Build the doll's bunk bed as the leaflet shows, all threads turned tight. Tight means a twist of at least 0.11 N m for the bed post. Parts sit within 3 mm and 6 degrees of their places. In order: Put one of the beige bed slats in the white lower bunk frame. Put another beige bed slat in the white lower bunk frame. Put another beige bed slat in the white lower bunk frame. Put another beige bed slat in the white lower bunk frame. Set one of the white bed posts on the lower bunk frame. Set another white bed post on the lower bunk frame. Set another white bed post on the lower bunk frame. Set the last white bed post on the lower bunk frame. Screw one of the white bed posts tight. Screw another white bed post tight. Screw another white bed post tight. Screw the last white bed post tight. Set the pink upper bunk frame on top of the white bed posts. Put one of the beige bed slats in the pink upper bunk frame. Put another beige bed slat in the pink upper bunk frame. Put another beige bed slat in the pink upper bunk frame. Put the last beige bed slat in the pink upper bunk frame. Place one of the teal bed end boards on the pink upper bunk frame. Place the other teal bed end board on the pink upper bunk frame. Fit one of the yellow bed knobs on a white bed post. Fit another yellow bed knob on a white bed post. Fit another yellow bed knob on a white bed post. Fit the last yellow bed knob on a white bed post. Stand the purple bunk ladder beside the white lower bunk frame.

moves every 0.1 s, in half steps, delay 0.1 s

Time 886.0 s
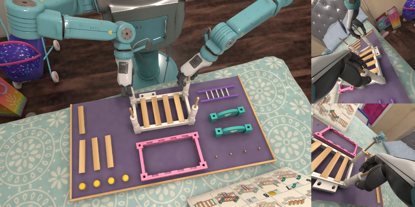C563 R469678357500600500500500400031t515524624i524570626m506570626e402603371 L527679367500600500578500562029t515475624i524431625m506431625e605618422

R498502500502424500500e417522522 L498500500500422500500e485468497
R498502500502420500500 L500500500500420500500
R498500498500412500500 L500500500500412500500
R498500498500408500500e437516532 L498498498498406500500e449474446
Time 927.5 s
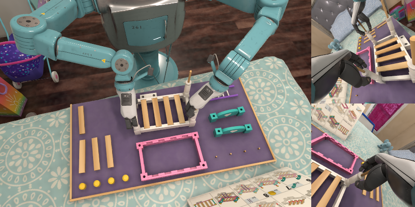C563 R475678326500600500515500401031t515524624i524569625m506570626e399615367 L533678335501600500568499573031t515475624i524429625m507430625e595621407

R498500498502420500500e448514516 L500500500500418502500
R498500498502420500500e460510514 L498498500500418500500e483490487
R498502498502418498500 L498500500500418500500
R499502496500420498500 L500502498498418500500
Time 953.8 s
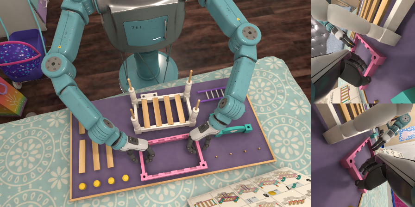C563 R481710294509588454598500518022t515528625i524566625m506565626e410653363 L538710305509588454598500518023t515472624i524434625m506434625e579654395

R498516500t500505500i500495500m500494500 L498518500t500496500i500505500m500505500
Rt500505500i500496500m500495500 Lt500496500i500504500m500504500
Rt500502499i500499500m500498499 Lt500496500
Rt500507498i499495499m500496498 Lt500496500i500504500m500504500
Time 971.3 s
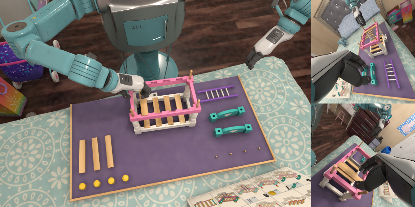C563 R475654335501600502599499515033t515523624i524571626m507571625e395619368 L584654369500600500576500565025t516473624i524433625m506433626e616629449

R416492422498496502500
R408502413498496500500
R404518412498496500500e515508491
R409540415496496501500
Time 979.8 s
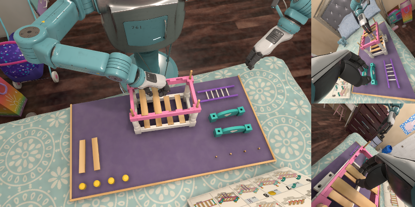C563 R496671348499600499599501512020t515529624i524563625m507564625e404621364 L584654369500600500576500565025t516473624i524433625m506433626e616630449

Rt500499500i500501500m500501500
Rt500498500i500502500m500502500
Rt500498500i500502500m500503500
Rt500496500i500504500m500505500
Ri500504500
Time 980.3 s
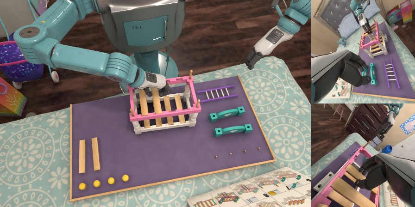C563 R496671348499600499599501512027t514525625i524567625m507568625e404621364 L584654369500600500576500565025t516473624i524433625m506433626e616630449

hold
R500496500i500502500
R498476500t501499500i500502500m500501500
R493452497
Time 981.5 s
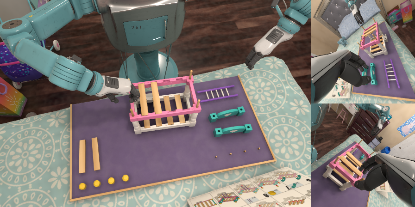C563 R464653328500600499599500517034t515523625i524571625m507571625e391620369 L584654369500600500576500565025t516473624i524433625m506433626e616630449

R387502428500496502500e494506501
R387506430500494500500
R396528434
R410558442500496502500
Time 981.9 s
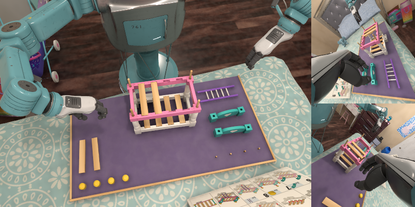C563 R440655314501600500598499520034t515523625i524571625m507571625e390623369 L584654370500600500576500565025t516473624i524433625m506433626e616629449

R440586460
R468608480e497544494
R488624490e490550500
R497630496e492556500
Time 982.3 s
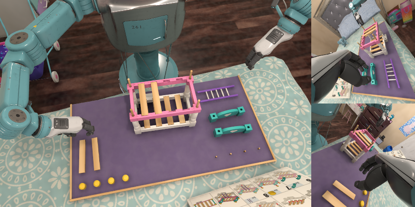C563 R431677308501600500598499521034t515523625i524571625m507571625e391632367 L584654369500600500576500565025t516473624i524433625m506433626e616630449

R500628500e498558500
R500618500e508554499
R502594500
R500564500
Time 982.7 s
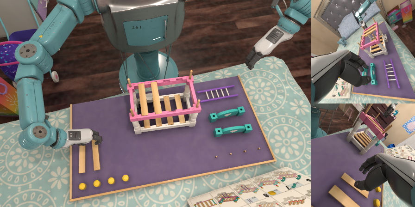C563 R431702308500600500598500521034t515523625i524571625m507571625e392644367 L584654369500600500576500565025t516473624i524433625m506433626e616629449

R500530500
R500508500
R502500500
hold
R500502500
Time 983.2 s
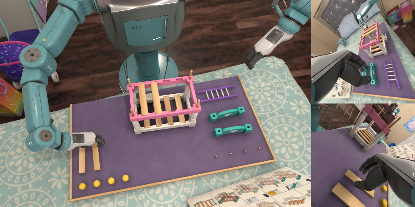C563 R431706308500600500598500521034t515523625i524571625m507571625e393646367 L584654369500600500576500565025t516473624i524433625m506433626e616629449

R500514500
R500528502t500504500i500498500m500497500
R498536502t500506500i500496500m500495500
R498534500t500506500m500495500
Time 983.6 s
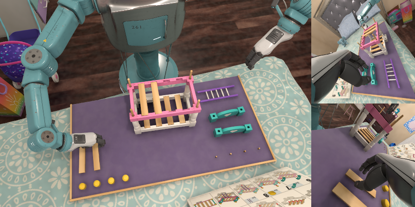C563 R431710309500600500598500521031t515524625i524570625m507570626e394648367 L584654369500600500576500565025t516473624i524433625m506433626e616629449

R500520500t500505500i500496500m500495500
Ri500496500
Rt500504499i499499500m500498499
Rt500509497i499498499m499496498
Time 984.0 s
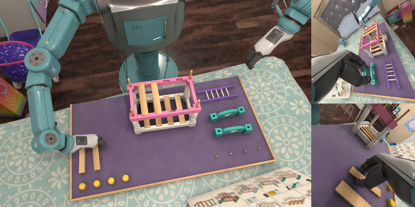C563 R431713309500600500598500521022t515528625i524565625m507565626e395650367 L584654369500600500576500565025t516473624i524433625m506433626e616629449

Rt501513496i499497499m499495498
R500502500t501511497i500496499
Ri500495499m500494498
hold
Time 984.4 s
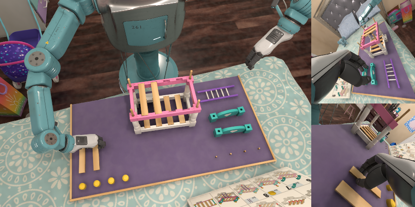C563 R431713308500600500598500521020t516530624i524565625m506565625e395650367 L584654369500600500576500565025t516473624i524433625m506433626e616629449

hold
R500500500t500510497
R500498500
R500492500
R500484500
R500466500
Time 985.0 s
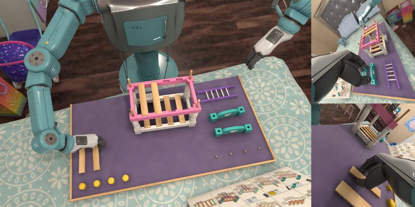C563 R431712308500600500598500521020t515530624i524565625m506565625e394649367 L584654369500600500576500565025t516473624i524433625m506433626e616629449

R500444500
R498412500e482452499
R500384500e484440501
R500368500e492436501
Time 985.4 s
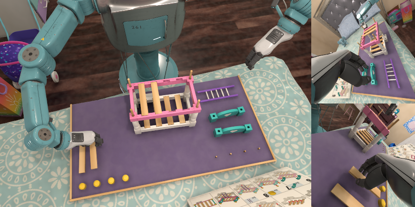C563 R430697308500600500598500521020t515530624i524565625m506565625e390640367 L584654369500600500576500565025t516473624i524433625m506433626e616630449

R502364502e502438498
R502364502e511438496
R511368506e516440499
R539382523e509444504
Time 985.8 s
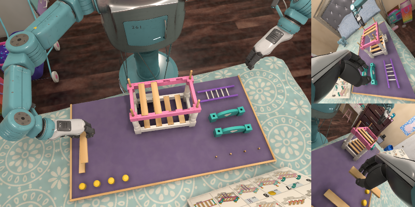C563 R431668309500600500598500521020t515530624i524565625m506565625e392627367 L584654369500600500576500565025t516473624i524433625m506433626e616630449

R567406540 L500500500
R587446551500502500500
R598478557500504500500
R608494563e497492505
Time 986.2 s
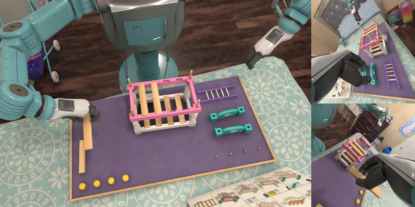C563 R446652317499600500598501520020t515530624i524565625m506565625e391621369 L584654369500600500576500565025t516473624i524433625m506433626e616629449

R615500570502504498500e511488496
R619502571502504498500e521486494
R619502571500504498500e535484489
R619500571500504498500e546480487
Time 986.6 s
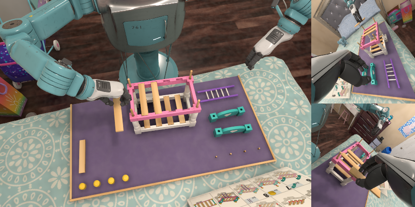C563 R471651332499600500598501518020t515530624i524565625m506565625e395617368 L584654369500600500576500565025t516473624i524433625m506433626e616629449

R621502571e558484485
R619510569502502498500e566484485
R612520566500504498500e569482489
R589548552500504498500e555498490
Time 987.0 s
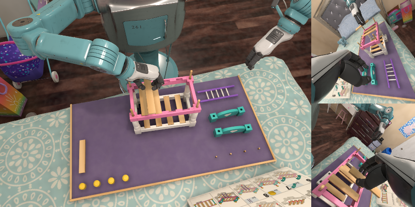C563 R496652347499600500599501515020t515530624i524565625m506565625e409613365 L584654369500600500576500565025t516473624i524433625m506433626e616629449

R562572535
R532574516
R511556506
R502530502
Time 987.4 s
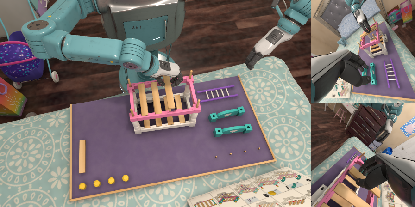C563 R507665353500600500599500514020t515530624i524565625m506565625e414617363 L584654369500600500576500565025t516473624i524433625m506433626e616630449

hold
hold
hold
R498502498499500496500
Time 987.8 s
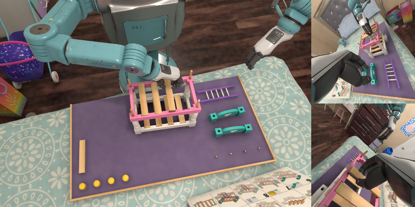C563 R507668353500600500599500514020t515530624i524565625m506565625e414618363 L584654369500600500576500565025t516473624i524433625m506433626e616630449

R497502496497498494500
R498504498
R500506500
R500508500
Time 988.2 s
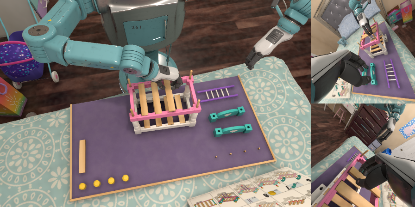C563 R507669353503600499599498515020t515530624i524565625m506565625e412619363 L584654369500600500576500565025t516473624i524433625m506433626e616630449

R500508500
hold
hold
hold
R500500502
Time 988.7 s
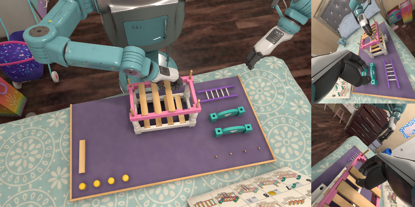C563 R507670353503600499599498515020t515530624i524565625m506565625e412620363 L584654369500600500576500565025t516473624i524433625m506433626e616630449

hold
R502502502
hold
R500502500
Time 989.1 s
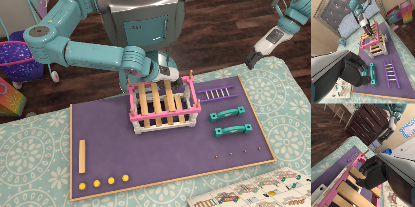C563 R507670353503600499599498515020t515530624i524565625m506565625e413620363 L584654369500600500576500565025t516473624i524433625m506433626e616630449

R500502500
hold
hold
R500502500
R500506500
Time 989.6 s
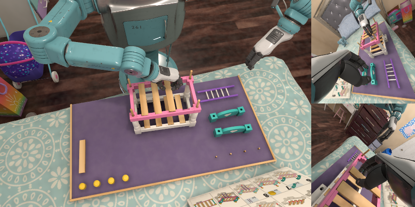C563 R507670353503600499599498515020t515530624i524565625m506565625e413620363 L584654369500600500576500565025t516473624i524433625m506433626e616630449

R500506500
R500504500t500507498i499497499m500496498
R500502500t500502500i500499500m500498500
Rt500499500i500501500m500501500
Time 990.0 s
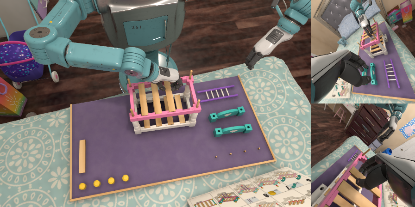C563 R507671353503600499599498515020t515530624i524565625m507565625e413620362 L584654369500600500576500565025t516473624i524433625m506433626e616630449

Rt500499500i500502500
Rt500499500i500502500m500502500
Rt500498500i500503500m500503500
Rt500497500m500504500
Rm500503500
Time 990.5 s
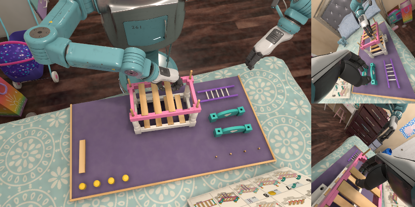C563 R507671353503600499599498515025t515527624i524568625m507568625e413620362 L584654369500600500576500565025t516473624i524433625m506433626e616630449

R500496498t500497500i500501500
R498476498t500497500i500502500m500502500
R491452496e491474508
R466436484t500498500e476472511
